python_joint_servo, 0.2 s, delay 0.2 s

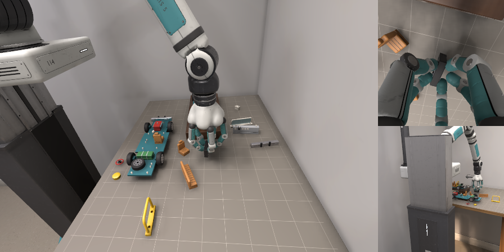R joints 14 56 95 0 28 31, 591 -132 50, 0 0 -100, 70 -71 0, 21, tips 0 -20 146, 20 -4 145, 9 14 144, -10 16 145, -20 -7 145. Torso joints 806. Base. Camera 571 -560 406, -6 84 -55, 99 0 -11
arm.servo_j([0.244, 0.978, 1.661, 0.000, 0.497, 0.548])
arm.gripper.move(0.021)
arm.move_thumb(0.000, -0.020, 0.146)
arm.move_index(0.020, -0.004, 0.145)
arm.move_middle(0.009, 0.014, 0.144)
arm.move_ring(-0.010, 0.016, 0.145)
arm.move_little(-0.020, -0.007, 0.145)
torso.move(0.806)
base.move(0.000, 0.000, 0.000)

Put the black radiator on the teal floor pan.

arm.servo_j([0.141, 0.809, 1.879, -0.112, 0.471, 0.392])
arm.gripper.move(0.017)
arm.move_thumb(0.000, -0.018, 0.144)
arm.move_index(0.017, -0.006, 0.145)
arm.move_middle(0.009, 0.013, 0.144)
arm.move_ring(-0.010, 0.013, 0.144)
arm.move_little(-0.017, -0.005, 0.145)
